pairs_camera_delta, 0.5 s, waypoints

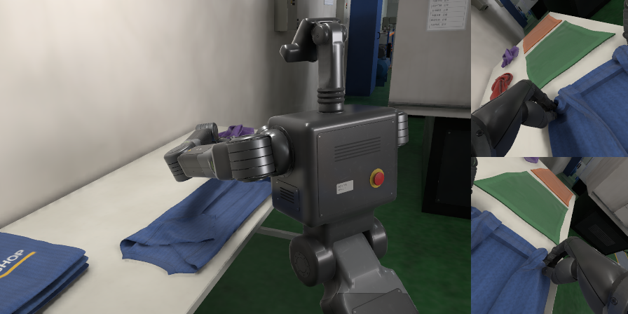R 148 84 1510, 3 94 34, 41 -32 86, 0, tips 16 38 125, 22 55 126, 6 52 127, -13 47 122, -28 49 109. L -44 61 1594, 3 94 33, -41 32 -86, 1, tips 14 -36 125, 21 -52 126, 3 -51 127, -13 -47 121, -27 -49 110. Base. Camera 1405, -3 -94 -33

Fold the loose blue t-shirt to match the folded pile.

R: position x=-13 y=-44 z=-40 rotation rx=+0.9 ry=+0.1 rz=-0.6 grip=-1 thumb thumb_x=+4 thumb_y=+42 thumb_z=-25 index index_x=-3 index_y=-24 index_z=-12 middle middle_x=-1 middle_y=-17 middle_z=-9 ring ring_x=+0 ring_y=+0 ring_z=+0 little little_x=+0 little_y=+1 little_z=+0 | L: position x=-15 y=-44 z=-40 rotation rx=+0.8 ry=+0.1 rz=-0.5 grip=-1 thumb thumb_x=+7 thumb_y=-44 thumb_z=-25 index index_x=-3 index_y=+27 index_z=-13 middle middle_x=+2 middle_y=+15 middle_z=-8 ring ring_x=+0 ring_y=+0 ring_z=+0 little little_x=+0 little_y=+0 little_z=+0 | base forward=+0 left=+0 turn_left=+0.0
